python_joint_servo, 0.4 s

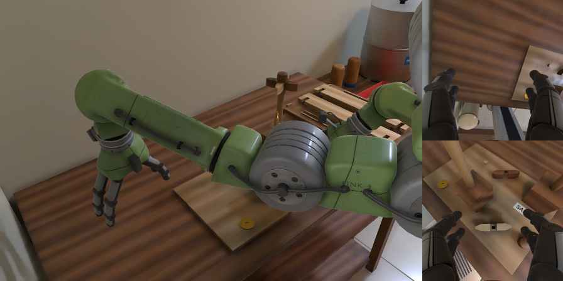R joints -20 -32 48 82 47 -79 73, 452 38 858, 35 53 -78, 83 -56 0, 109, tips 18 -62 147, 18 63 147, -18 63 147, -18 -63 147. L joints 42 -6 76 37 141 130 -153, 455 490 957, 14 -5 -99, 39 -91 10, 126, tips 18 74 147, 18 -74 147, -18 -74 147, -18 74 147. Torso joints 752. Base. Camera -97 543 1466, 74 -31 -59, -42 -91 -5
right.servo_j([-0.347, -0.553, 0.840, 1.430, 0.812, -1.383, 1.278])
right.gripper.move(0.109)
right.move_thumb(0.018, -0.062, 0.147)
right.move_index(0.018, 0.063, 0.147)
right.move_middle(-0.018, 0.063, 0.147)
right.move_ring(-0.018, -0.063, 0.147)
left.servo_j([0.732, -0.097, 1.333, 0.640, 2.454, 2.273, -2.677])
left.gripper.move(0.126)
left.move_thumb(0.018, 0.074, 0.147)
left.move_index(0.018, -0.074, 0.147)
left.move_middle(-0.018, -0.074, 0.147)
left.move_ring(-0.018, 0.074, 0.147)
torso.move(0.752)
base.move(0.000, 0.000, 0.000)

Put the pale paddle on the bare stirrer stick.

right.servo_j([-0.363, -0.494, 0.775, 1.356, 0.786, -1.286, 1.224])
right.gripper.move(0.082)
right.move_thumb(0.018, -0.049, 0.147)
right.move_index(0.018, 0.049, 0.147)
right.move_middle(-0.018, 0.049, 0.147)
right.move_ring(-0.018, -0.049, 0.147)
left.servo_j([0.733, -0.096, 1.333, 0.639, 2.454, 2.273, -2.679])
